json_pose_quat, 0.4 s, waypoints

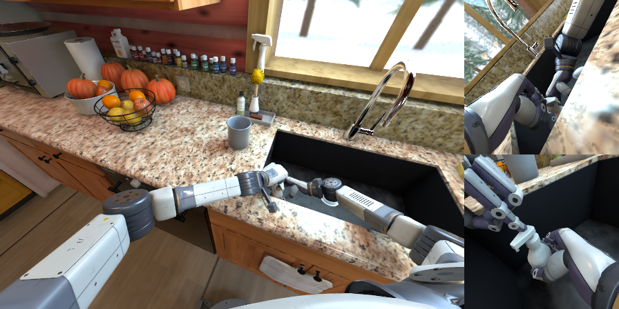R 495 -296 839, -10 78 -61, 99 13 0, 49, tips 15 16 124, 21 80 125, 3 81 125, -13 77 122, -28 83 109. L 493 -286 936, 27 -35 -90, -27 87 -42, 0, tips 21 -45 80, 17 -51 125, 6 -44 74, -10 -40 66, -22 -39 60. Base. Head -11 46. Camera 126 -14 1521, 69 -14 -71, -20 -98 0
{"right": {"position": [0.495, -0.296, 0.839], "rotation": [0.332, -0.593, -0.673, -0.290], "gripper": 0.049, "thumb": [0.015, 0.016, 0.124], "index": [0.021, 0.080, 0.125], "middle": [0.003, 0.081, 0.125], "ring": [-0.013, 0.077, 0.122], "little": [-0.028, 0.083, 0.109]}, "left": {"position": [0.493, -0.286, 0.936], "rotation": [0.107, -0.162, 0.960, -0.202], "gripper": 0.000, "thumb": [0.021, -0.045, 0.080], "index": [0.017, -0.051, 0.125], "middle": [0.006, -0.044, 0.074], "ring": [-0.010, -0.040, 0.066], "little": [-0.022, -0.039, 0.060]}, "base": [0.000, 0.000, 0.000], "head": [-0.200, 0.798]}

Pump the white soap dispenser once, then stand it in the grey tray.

{"right": {"position": [0.496, -0.296, 0.838], "rotation": [0.334, -0.592, -0.674, -0.291], "gripper": 0.035, "thumb": [0.017, 0.039, 0.120], "index": [0.020, 0.065, 0.123], "middle": [0.004, 0.074, 0.124], "ring": [-0.012, 0.073, 0.121]}, "left": {"position": [0.497, -0.284, 0.920], "rotation": [0.106, -0.168, 0.962, -0.189], "index": [0.016, -0.052, 0.125], "middle": [0.006, -0.043, 0.074], "ring": [-0.010, -0.041, 0.066]}}
